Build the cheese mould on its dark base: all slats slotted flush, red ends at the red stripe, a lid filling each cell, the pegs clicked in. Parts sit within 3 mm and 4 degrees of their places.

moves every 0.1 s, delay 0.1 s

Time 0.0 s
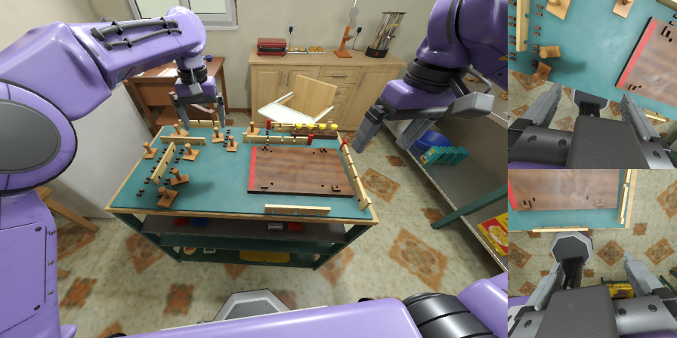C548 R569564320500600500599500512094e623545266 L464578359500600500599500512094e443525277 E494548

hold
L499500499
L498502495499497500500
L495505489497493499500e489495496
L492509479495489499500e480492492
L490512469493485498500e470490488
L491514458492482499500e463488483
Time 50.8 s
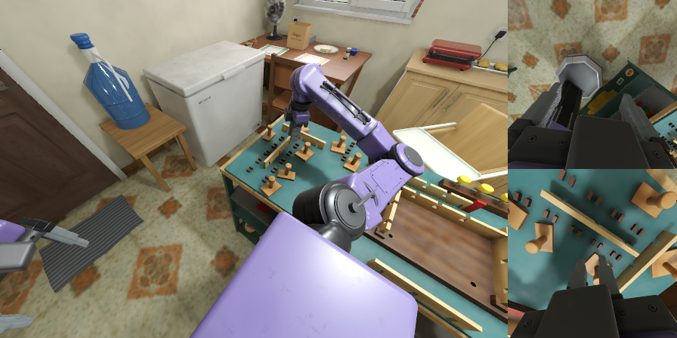C551 R538614377500600500490500600021e592588324 L422583256500600500514500599094e416518174 E448552

B558500500
B551500500
B542500501
R501499499 B532500501
B520500500
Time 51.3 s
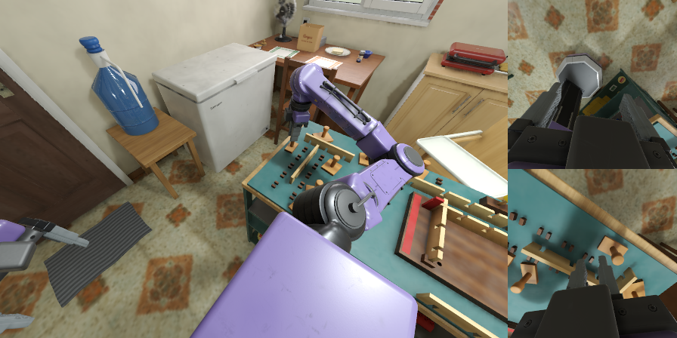C551 R539614377500600500490500600021e594588322 L422583256500600500514500599094e418518173 E448552

B509500500
B502500496
B500500490
B500500480
B500500472
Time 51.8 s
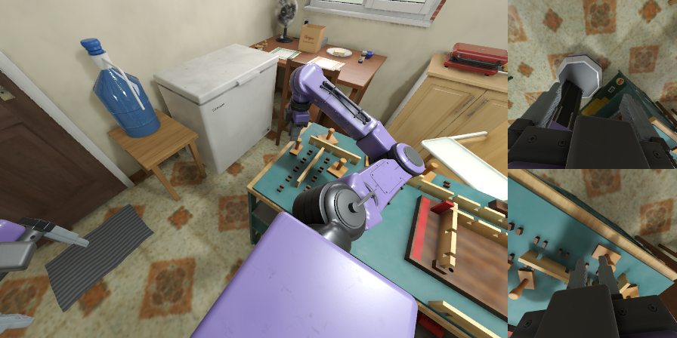C551 R538614377500600500490500600021e595588322 L422583256500600500514500599094e418518174 E448552

R500501501 B500500464
B500500456
R502500499 L501500500 B500500449
B500500442
L500500501 B500500436
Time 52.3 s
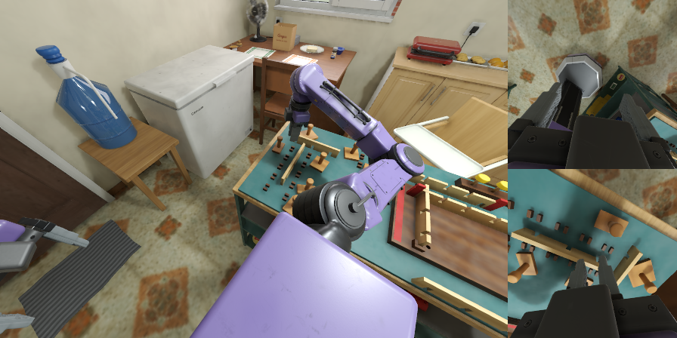C551 R538614377500600500490500600021e595589322 L422583256500600500514500599094e418518173 E448552

R501500500 B500500430
B500500426
L501500500 B500500422
B500500418
B500500415
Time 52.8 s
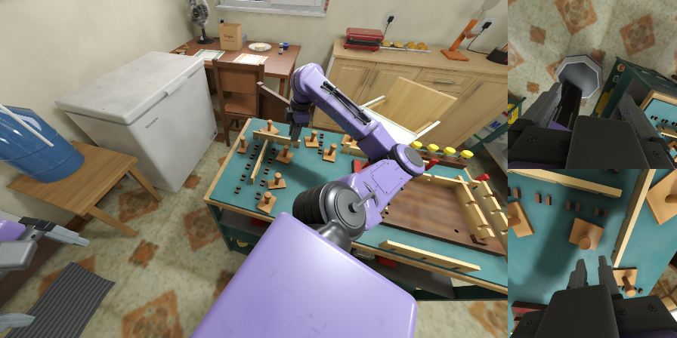C551 R539614377500600500490500600021e598589319 L422583256500600500514500599094e417518176 E448552

B500500413
B500500412
B500500411
B500500412
B500500413
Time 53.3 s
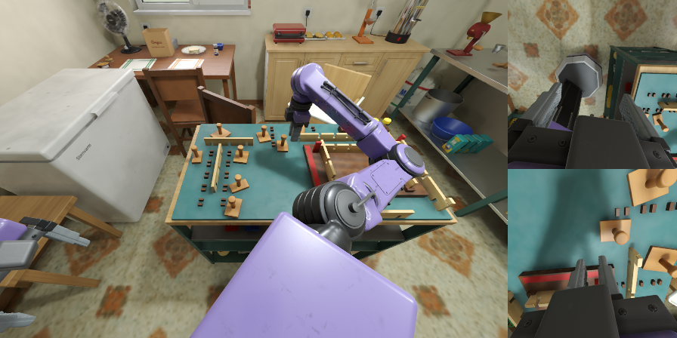C551 R539614377500600500490500600021e595589321 L422583256500600500514500599094e418518173 E448552

B500500416
B500500419
B500500423
B500500427
B500500433
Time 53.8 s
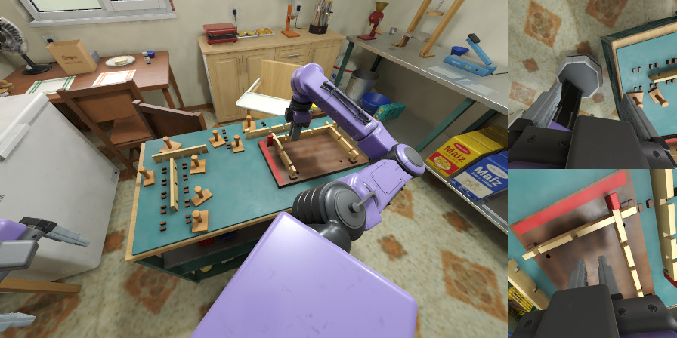C551 R539614377500600500490500600021e597589319 L422583256500600500514500599094e417518175 E448552

B500500439
B500500445
B500500452
B500500459
R499499500 B500500468
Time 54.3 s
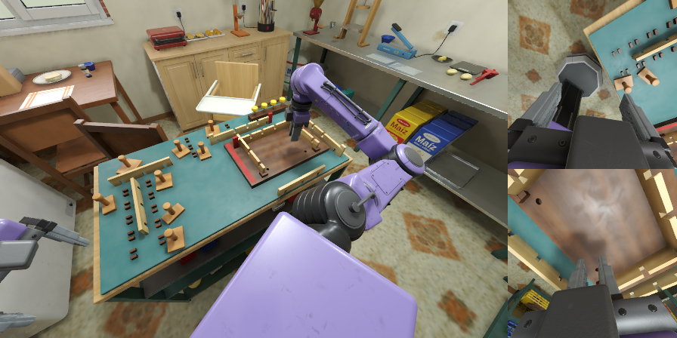C551 R539614377500600500490500600021e596589320 L422583256500600500514500599094e418518174 E448552

L499500499 B500500476
B500500484
R498500500 L499500498
hold
hold
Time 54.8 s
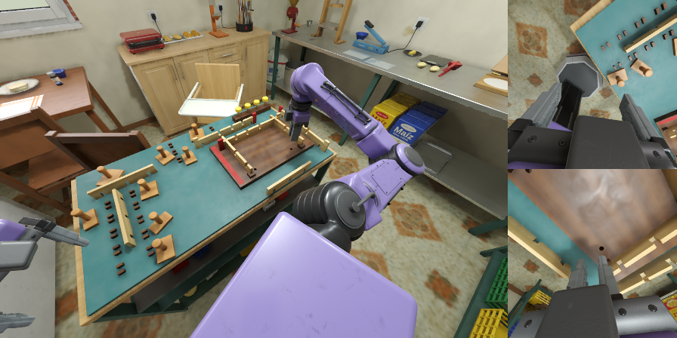C551 R538614377500600500490500600021e595589322 L422583256500600500514500599094e418518173 E448552

hold
hold
hold
R486501511500496500505
R472501522500492500500
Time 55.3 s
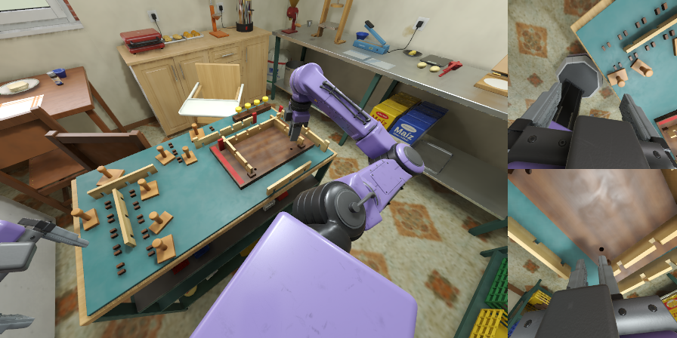C551 R538614377500600500490500600023e594588322 L422583256500600500514500599094e418518172 E448552

R457502534500488500500
R449503541500486500500
R445503545501485500500
R443503546501485500500
R443502546501484500500
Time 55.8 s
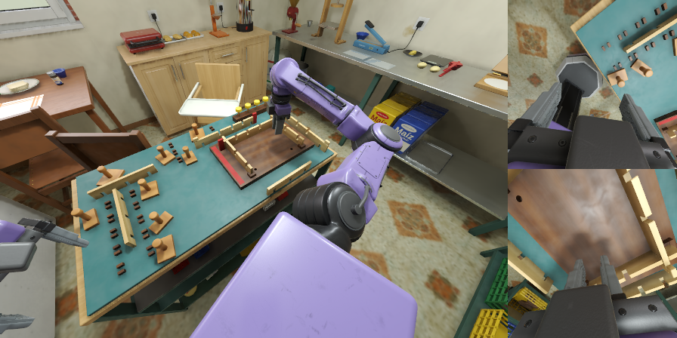C551 R521615390500600499475501597026e584583335 L422583256500600500514500599094e418518172 E448552

R442502546501484500500
R442502546501484501500
R442503547502484501500
R442503546502484501500
R443503545502485501500
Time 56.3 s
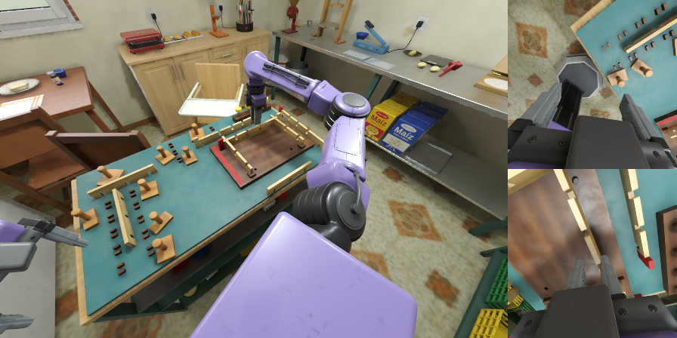C551 R500616407500600499455501589026e562569349 L422583256500600500514500599094e418518172 E448552

R448503541501486501500
R455502535501488501500
R469502524
hold
R493500505501498500500
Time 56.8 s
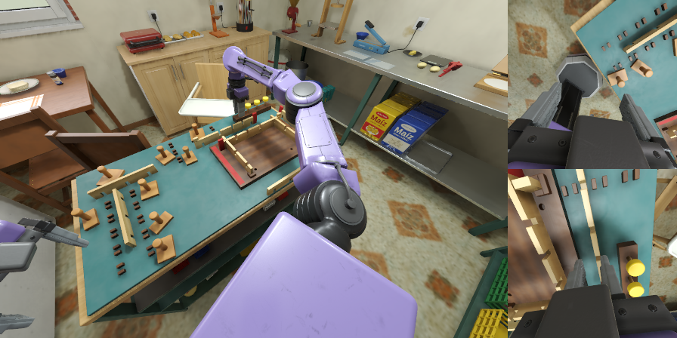C551 R482617421500600499441501581026e531564354 L422583256500600500514500599094e419518172 E448552

hold
hold
hold
R499520500
R500538500e504517502
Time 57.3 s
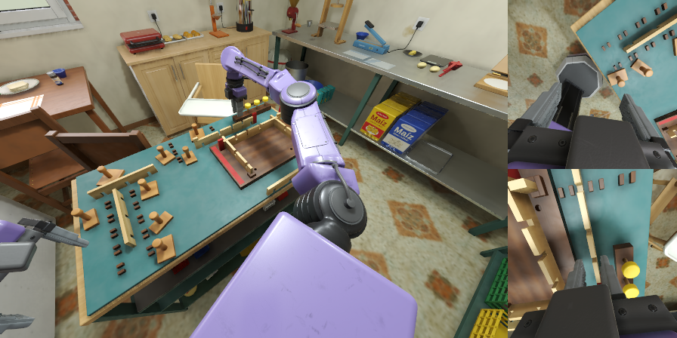C551 R481617422500600500440500580026e530564354 L422583256500600500514500599094e418518172 E448552

R500549500
R500547500
R500535501
R500523500
hold
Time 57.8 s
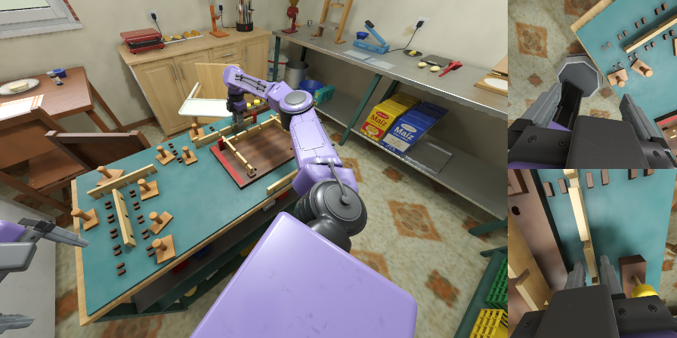C551 R481634422500600499440501580026e530571354 L422583256500600500514500599094e418518172 E448552

hold
hold
R500501500500500500474
hold
hold
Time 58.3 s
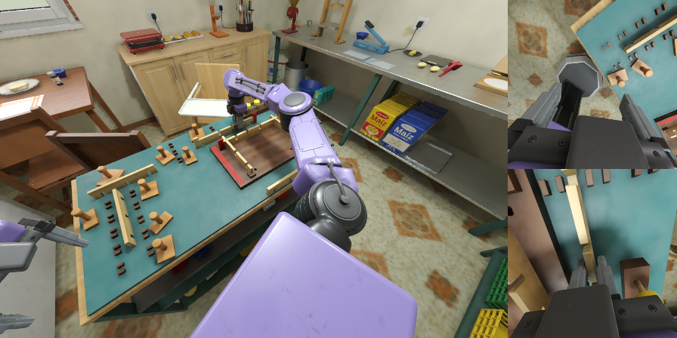C551 R481635422500600500440500580009e530572354 L422583256500600500514500599094e418518172 E448552

hold
hold
hold
R500481499
R501461498500503500500
R502444494500511501500
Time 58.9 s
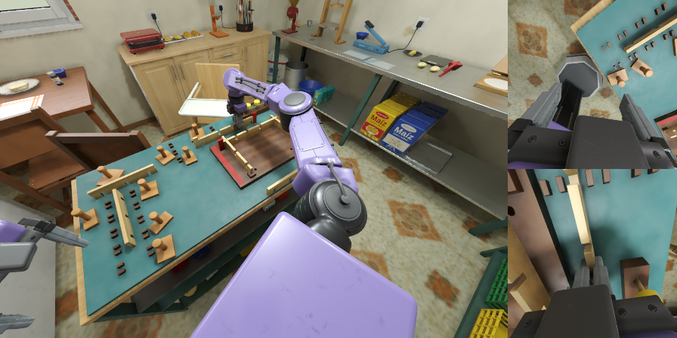C551 R481633422500600500440500580009e530571354 L422583256500600500514500599094e418518172 E448552

R504438489500521500500
R506445485500529500500
R506456483500534500500
R507468482500536500500e523489497
R506476482499537500500
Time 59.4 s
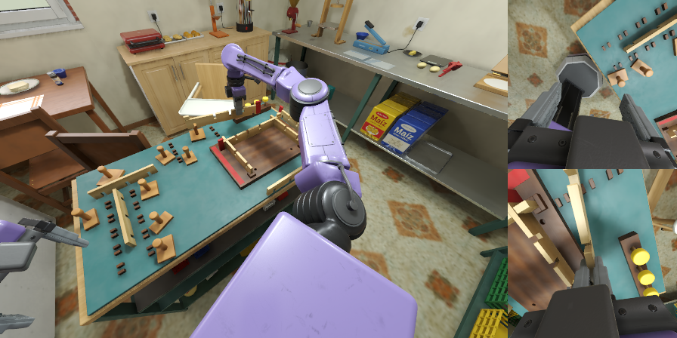C551 R483612417500600501472499596009e538561353 L422583256500600500514500599094e418518172 E448552

R506482482499537500500
R506485482499537500500
R506488481500537500500
R506490481500537500500
R506492481500537501500
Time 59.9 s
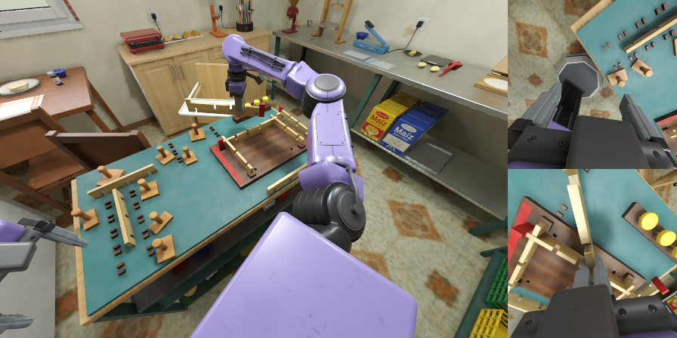C551 R485606411500600500517499599009e544559352 L422583256500600500514500599094e418518172 E448552

R506494482499537501500
R506495482499537501500
R506496482499537500500
R506497481500537500500e518503496
R506498481500537500500
